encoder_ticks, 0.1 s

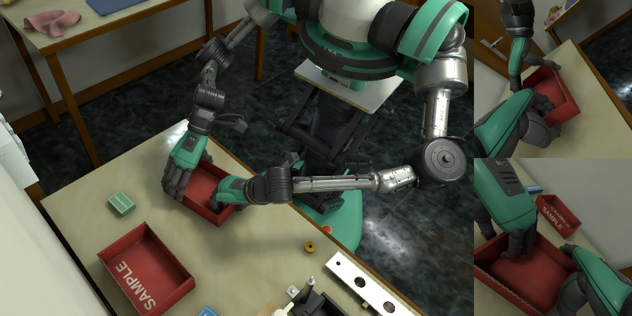R joints 45 27 -42 103 25 -80 33, 560 -87 28, 1 0 -100, 98 20 1, 96, tips 16 -25 116, 21 120 115, 4 117 118, -12 114 118, -29 114 96. L joints 68 33 -67 82 93 -60 -46, 540 35 15, 1 -8 -100, -14 99 -8, 16, tips 15 -36 123, 21 -66 125, 4 -67 125, -13 -66 121, -27 -66 109. Torso joints 230. Base. Camera 931 392 794, -49 -44 -75, -68 74 1
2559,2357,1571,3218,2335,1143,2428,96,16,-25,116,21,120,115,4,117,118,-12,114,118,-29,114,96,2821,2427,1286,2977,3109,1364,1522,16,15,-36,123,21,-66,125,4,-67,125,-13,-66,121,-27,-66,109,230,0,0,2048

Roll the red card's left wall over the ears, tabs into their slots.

2558,2356,1570,3214,2334,1143,2428,96,14,-25,116,21,116,117,4,117,118,-12,111,119,-29,114,96,2804,2437,1301,2978,3129,1376,1495,0,16,-43,121,21,-56,123,4,-62,124,-13,-62,120,-27,-64,109,230,0,0,2048
